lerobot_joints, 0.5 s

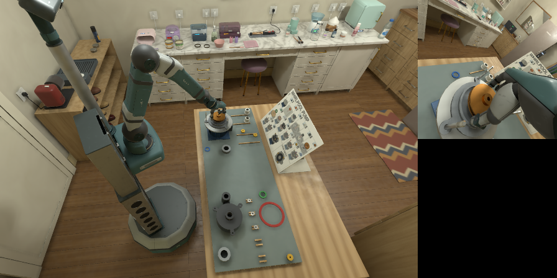R joints 2 16 129 -2 0, 533 -3 1038, -1 0 -100, 100 -4 -1, 50, tips 16 2 125, 16 91 126, 6 44 66. Torso joints 720. Base. Camera 6 -718 1921, 34 53 -78, 84 -54 0
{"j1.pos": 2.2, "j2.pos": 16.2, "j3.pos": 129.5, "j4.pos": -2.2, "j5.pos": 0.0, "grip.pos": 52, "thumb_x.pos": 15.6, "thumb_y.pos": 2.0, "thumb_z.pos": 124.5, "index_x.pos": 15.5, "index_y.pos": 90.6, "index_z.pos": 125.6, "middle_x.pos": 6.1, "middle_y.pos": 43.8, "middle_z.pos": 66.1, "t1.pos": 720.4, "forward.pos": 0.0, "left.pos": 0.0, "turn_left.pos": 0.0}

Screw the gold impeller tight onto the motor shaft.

{"j1.pos": 2.1, "j2.pos": 16.2, "j3.pos": 129.5, "j4.pos": -2.1, "j5.pos": 0.1, "grip.pos": 57, "thumb_x.pos": 1.7, "thumb_y.pos": -0.4, "thumb_z.pos": 124.0, "index_x.pos": 29.5, "index_y.pos": 93.0, "index_z.pos": 125.7, "middle_x.pos": 6.1, "middle_y.pos": 43.7, "middle_z.pos": 71.6, "t1.pos": 720.4, "forward.pos": -0.1, "left.pos": 0.0, "turn_left.pos": 0.0}
